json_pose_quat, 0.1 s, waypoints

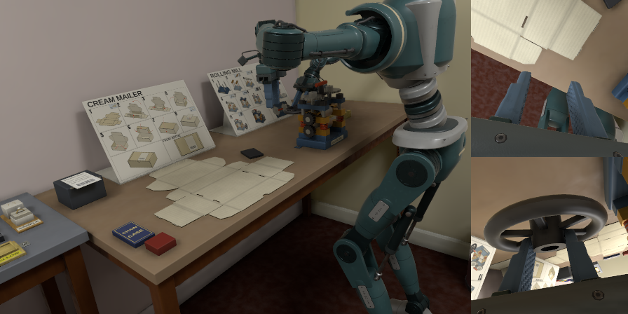R 481 -71 118, 10 65 -75, -98 21 6, 33. L 306 318 229, -1 -1 -100, 27 -96 1, 42. Base. Camera -399 1211 471, 67 -66 -34, -73 -68 -10
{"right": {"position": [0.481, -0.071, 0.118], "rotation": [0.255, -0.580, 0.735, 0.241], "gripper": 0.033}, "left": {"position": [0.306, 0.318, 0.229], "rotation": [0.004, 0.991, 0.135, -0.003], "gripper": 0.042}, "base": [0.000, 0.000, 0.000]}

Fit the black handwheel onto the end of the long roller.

{"right": {"position": [0.475, -0.090, 0.129], "rotation": [0.233, -0.538, 0.779, 0.224], "gripper": 0.000}, "left": {"position": [0.306, 0.318, 0.230], "rotation": [0.000, 0.990, 0.139, -0.001]}}
